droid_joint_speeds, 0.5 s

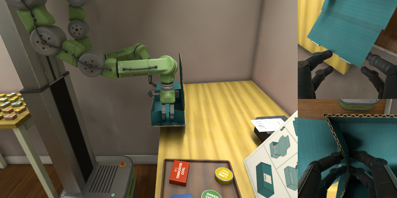R joints -12 10 30 47 146 108 64, 524 -101 36, -4 0 -100, -6 100 0, 0, tips 20 -6 144, 18 9 145, -18 7 144, -18 -8 145. L joints 13 -13 7 105 155 85 161, 468 284 61, 44 10 -89, -85 -29 -45, 61, tips 18 39 146, 18 -38 146, -18 -38 146, -18 38 146. Torso joints 807. Base. Camera 574 -867 521, -15 88 -44, 99 12 -10

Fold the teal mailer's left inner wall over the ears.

[0.00, 0.00, 0.00, 0.00, 0.00, 0.00, 0.00, 1.00, 0.000, 0.000, 0.000, 0.000, 0.000, 0.000, 0.000, 0.000, 0.000, 0.000, 0.000, 0.000, -0.23, 0.04, 0.26, 0.12, -0.34, 0.81, -0.09, 0.53, 0.002, -0.001, 0.000, 0.000, 0.000, 0.000, 0.000, 0.000, 0.000, 0.000, 0.000, 0.000, 0.000, 0.000, 0.000, 0.000]
